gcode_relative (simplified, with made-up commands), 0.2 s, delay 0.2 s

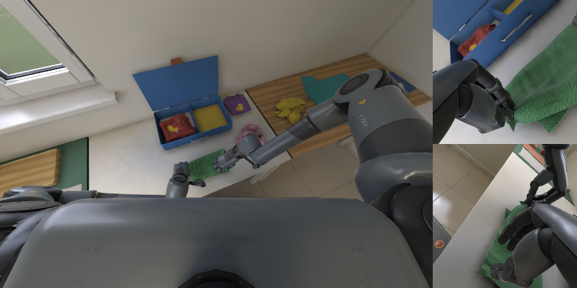R 337 -41 55, -1 5 -100, -30 95 5, 30, tips 17 23 124, 26 70 124, 6 70 124, -15 70 121. L 308 147 57, 0 1 -100, -97 -25 0, 0, tips 17 -41 123, 24 -53 124, 6 -53 125, -13 -47 121. Base. Head 0 63. Camera 113 0 775, 45 0 -89, 0 -100 0

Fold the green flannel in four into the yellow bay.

T1 G91 G1 X-0.6 Y0.9 Z-13.7 A0.0 B0.0 C0.5 S30.2
